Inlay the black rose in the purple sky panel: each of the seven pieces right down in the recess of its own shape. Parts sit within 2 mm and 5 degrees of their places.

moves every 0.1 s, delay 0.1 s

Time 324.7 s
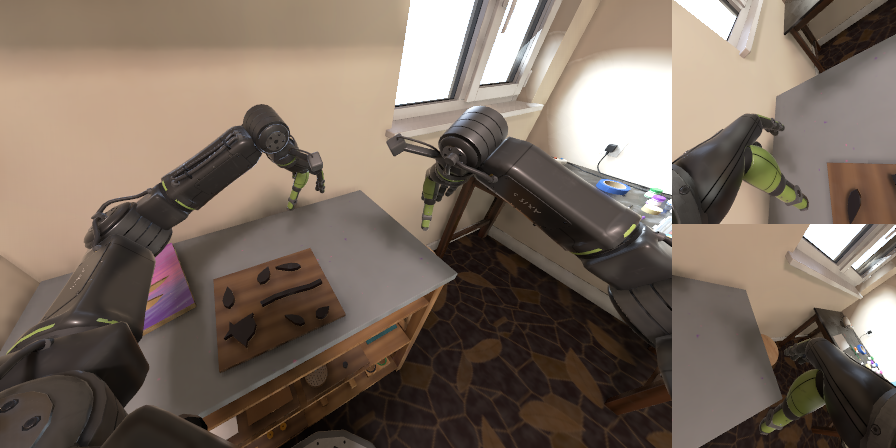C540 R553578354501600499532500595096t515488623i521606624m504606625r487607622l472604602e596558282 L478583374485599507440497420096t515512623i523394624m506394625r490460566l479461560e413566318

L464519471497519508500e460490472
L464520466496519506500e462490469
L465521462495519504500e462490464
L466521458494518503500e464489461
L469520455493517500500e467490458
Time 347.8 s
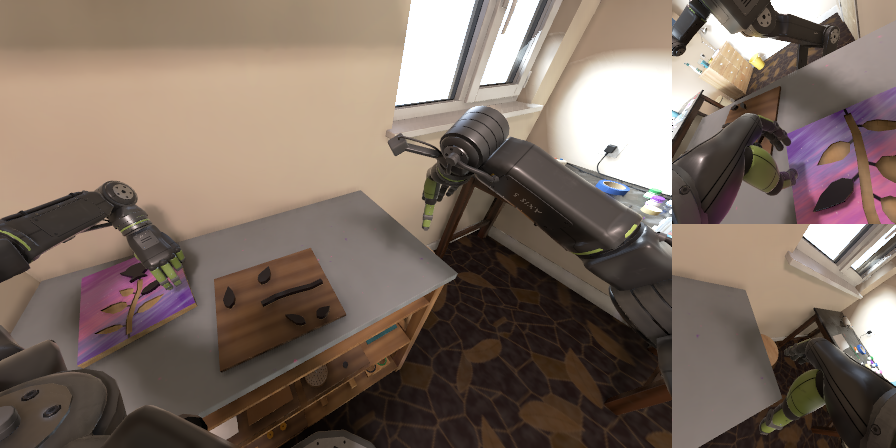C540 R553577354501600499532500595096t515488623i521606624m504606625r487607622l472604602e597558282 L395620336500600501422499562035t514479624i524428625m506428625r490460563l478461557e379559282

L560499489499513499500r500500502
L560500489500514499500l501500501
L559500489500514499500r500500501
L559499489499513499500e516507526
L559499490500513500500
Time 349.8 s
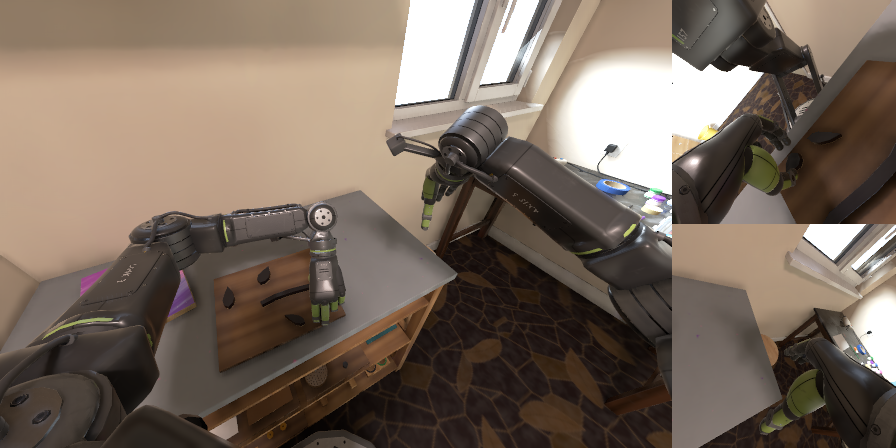C540 R553577354501600499532500595096t515488623i521606624m504606625r487607622l472604602e596558282 L491626321500600500487500599036t514479624i524428625m506427625r490460566l479461560e423574321

L500509500
L500508499t501495501i500506500m500506500
L501506499t501489501i500512500m500512500
L501503499t500489500i500511500m500512500
Lt500496499i499502499m500502499
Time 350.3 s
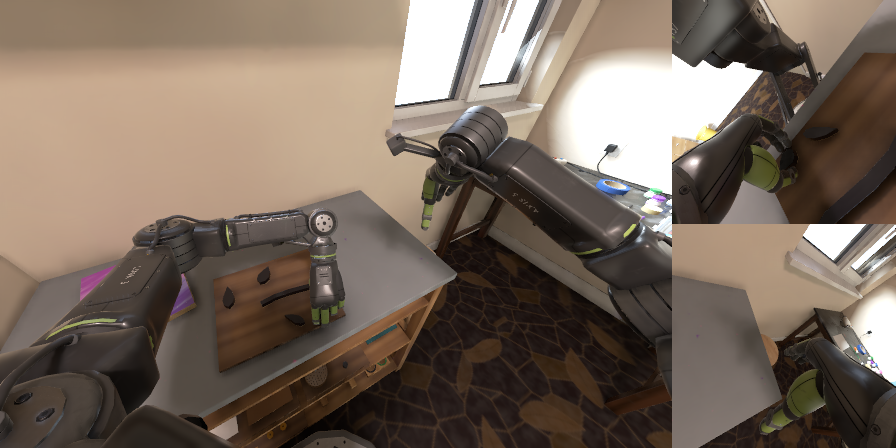C540 R553578354501600499532500595096t515488623i521606624m504606625r487607622l472604602e596558282 L491631322500600501488499599026t515474625i524434626m506433626r490460566l479461560e423576320

Lt501493498i499502499m500502498r500500498l500500499
L500500499t501487496i499504498m499505497r500500497l500500497
Lt501486496i499507498m499507497r500500497
Lr500500497l501500497
Li499507498r500500497
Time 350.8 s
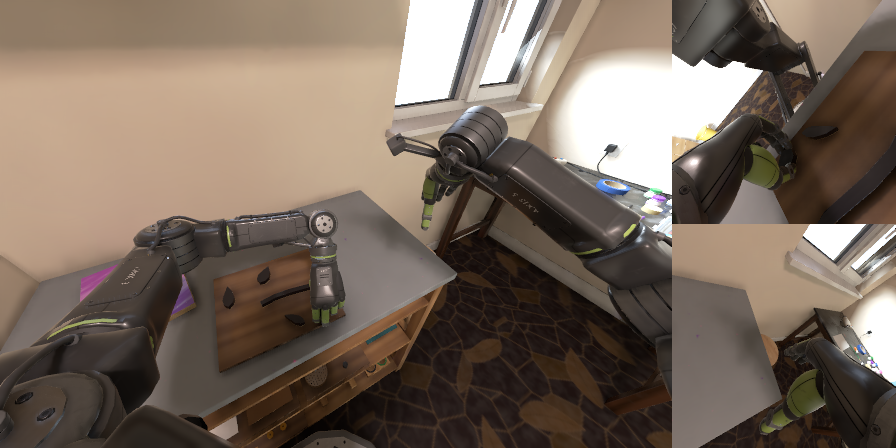C540 R553578354501600499532500595096t515488623i521606624m504606625r487607622l472604602e596558282 L491632322500600501488499599018t515470624i524437625m506436625r490460563l479461557e423577320

Lm500507498r500500497l501499498
Lr500500497l500500498
L500498499
L500492499r500499497l500500498
L499486499500499500500
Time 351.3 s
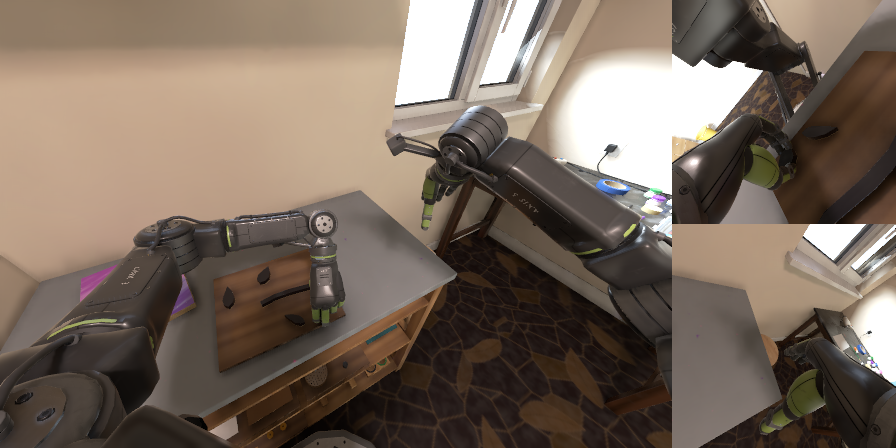C540 R553578354501600499532500595096t515488623i521606624m504606625r487607622l472604602e596558282 L491631322500600501488499599018t515470624i524437625m506436625r490460559l479460554e423577320

L492479500500496500500
L481475501500491500500r500499499l500499499e476486493
L464479503500482500500e456483482
L449486505500474500500
L441492505499471500500t500487496r499499499l500499499
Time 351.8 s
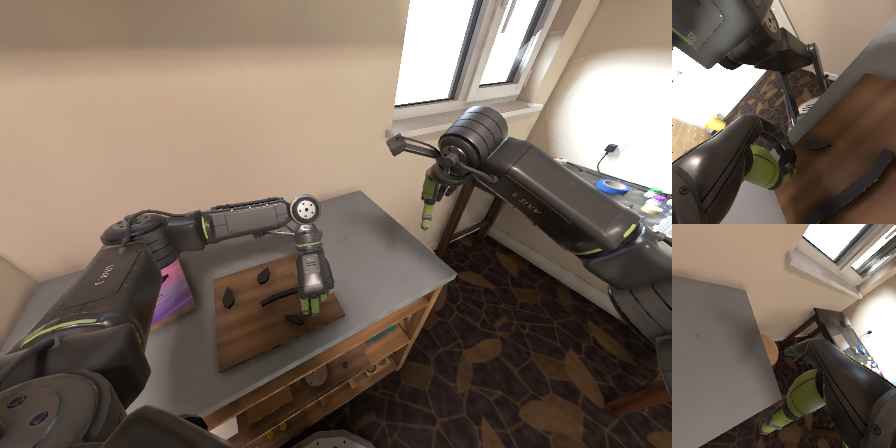C540 R553578354500600499532500595096t515488623i521606624m504606625r487607622l472604602e596558282 L479621323500600501468499595018t515470624i524437625m506436625r490458557l478459552e405569312

L440496505499470500500
L441498506500470500500
L442499506500471500500
L441499505499471501500
L441499506500470501500
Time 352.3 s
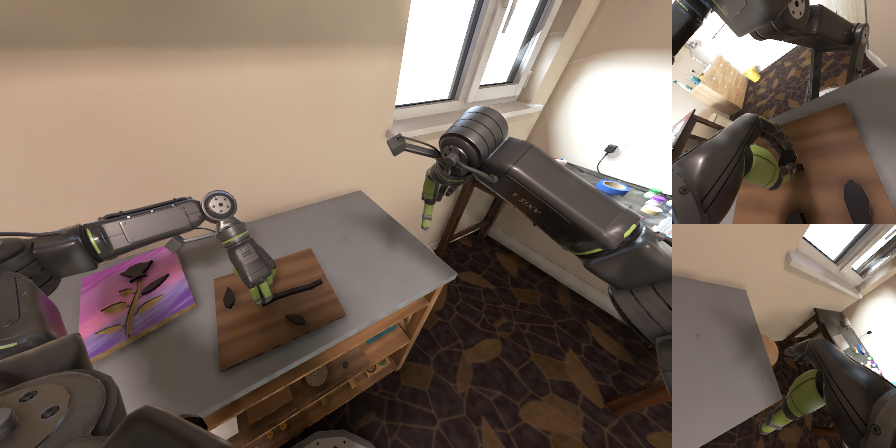C540 R553577354501600499532500595096t515488623i521606624m504606625r487607622l472604602e597558282 L450620326501600500425500567018t515470624i524437625m506436625r490458556l478458551e384563291

L441499506500470501500
L440499506500470501500
L440499506500471500500e489486465
L441499505501471500500e492490468
L442499505501470501500
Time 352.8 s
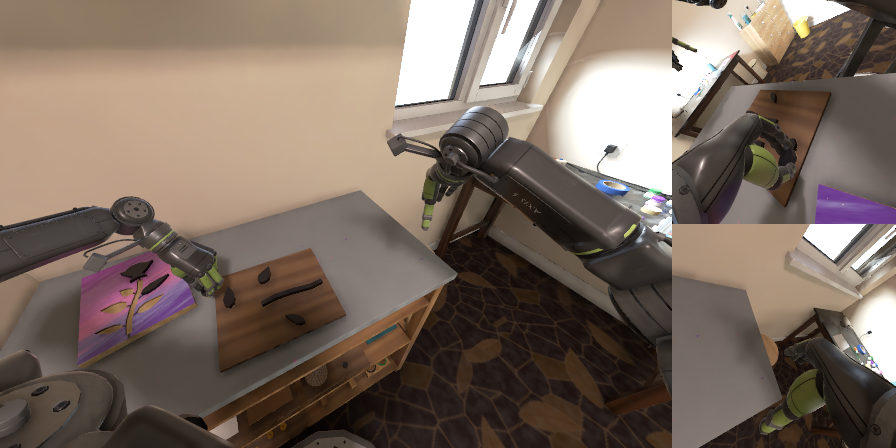C540 R553578354501600499532500595096t515488623i521606624m504606625r487607622l472604602e597558282 L416620329500600499401500516018t514470624i524437625m506436625r490458556l478458551e374553268

L441499505500470501500
L440499505500471501500
L440499506500470501500
L441501505500470501500
L443503505501472501500
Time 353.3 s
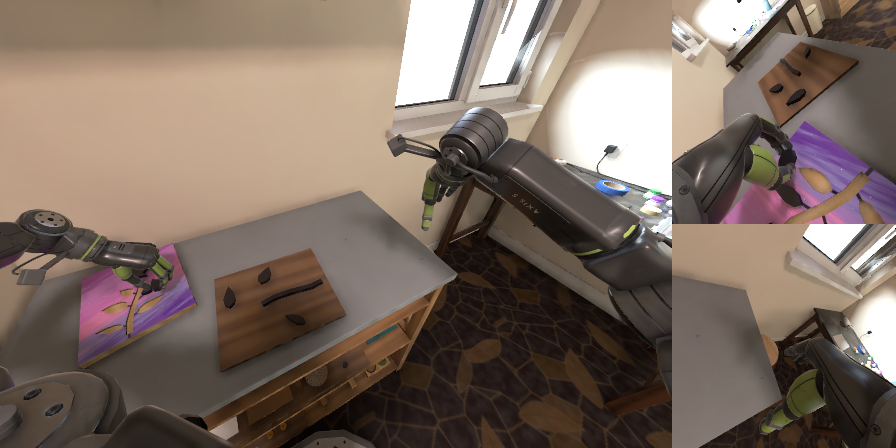C540 R553578354501600499532500595096t515488623i521606624m504606625r487607622l472604602e597558282 L383620333501600499409500459018t514470624i524437625m506436625r490458556l478458551e373549257

L452506504501476501500
L465509503500482501500
L480509501500490501500
L492508500501495501500
L499506500
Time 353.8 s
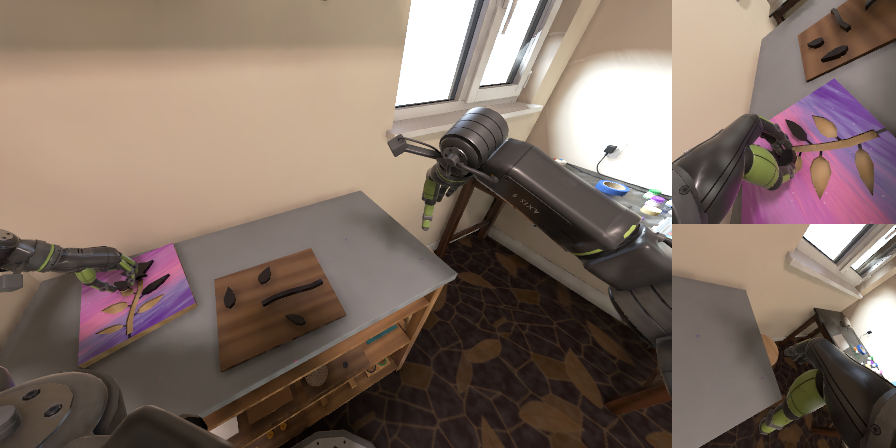C540 R553578354501600499532500595096t515488623i521606624m504606625r487607622l472604602e597558282 L360625335501600499431500427018t514470624i524437625m506436625r490458556l478458551e373551257

L501503499500500500500
L501500499
hold
hold
L501499499
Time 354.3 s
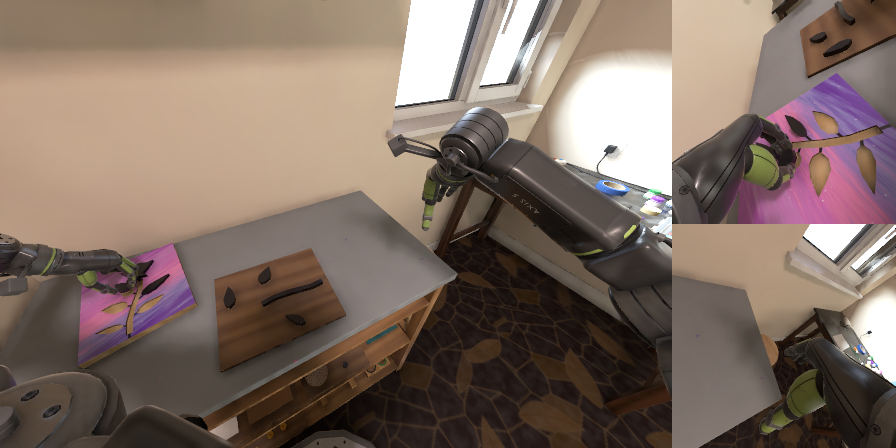C540 R553578354501600499532500595096t515488623i521606624m504606625r487607622l472604602e597558282 L360627335501600500432500426018t514470624i524437625m506436625r490458556l478458551e373551258

L501501498501497501500
L502503497502495501500t502488497r500499500
L501504497
L501504499501499500500e500506498
L501504499
